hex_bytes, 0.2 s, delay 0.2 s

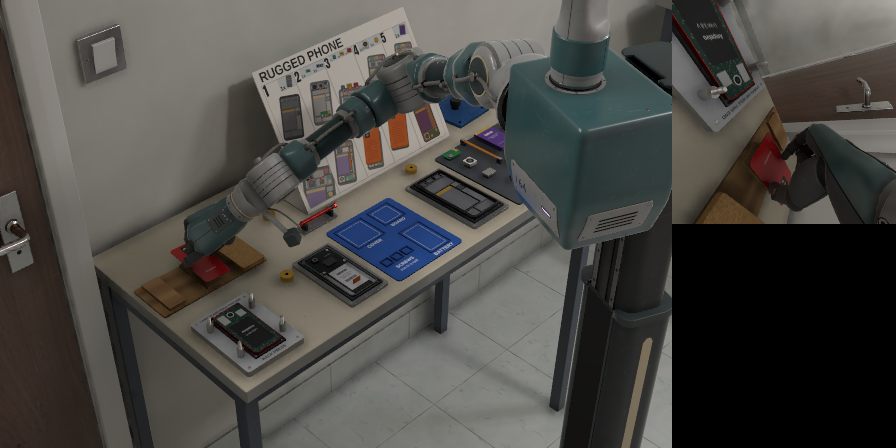R -276 1155 1459, -38 82 43, -74 1 -68, 22, tips 15 21 124, 14 72 125, 6 44 63, -10 42 56, -22 41 51. Base. Camera 1205, -1 60 80, 100 2 0

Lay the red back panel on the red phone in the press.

7B880A753800800800EEE800800800800800800800800800800800800800800800800800800
